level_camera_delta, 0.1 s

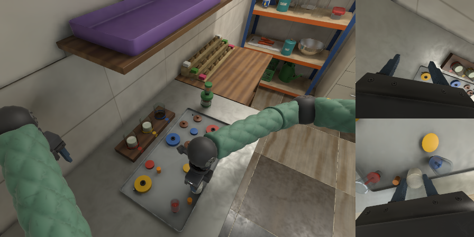R 66 671 302, 0 100 0, 54 0 84, 41. L -370 520 277, 0 100 0, 38 0 93, 75. Base. Camera 725, -1 73 69, 100 1 0

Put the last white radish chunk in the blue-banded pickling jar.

R500471500500500500497 L500500500 B500500500
